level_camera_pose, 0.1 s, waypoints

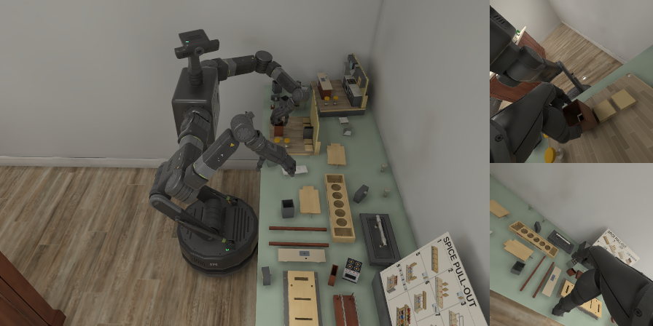R 73 903 902, 0 100 0, 100 0 -5, 96, tips 15 -12 123, 21 106 124, 4 106 125, -13 107 122, -28 104 102. L 144 1237 1585, 0 100 1, 100 0 -6, 29, tips 14 -16 124, 15 -76 125, 6 -45 62, -10 -43 56, -22 -41 51. Base. Camera 2124, -2 69 72, 100 3 0
R518726476500600500600500495096t500500500i500500500m500500500r500500500l500500500 L536809646500600501600500494029t500500500i500500500m500500500r500500500l500500500 B500500500

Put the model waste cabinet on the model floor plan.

L536812646500600501600500494013t502483497i502517497l501501500
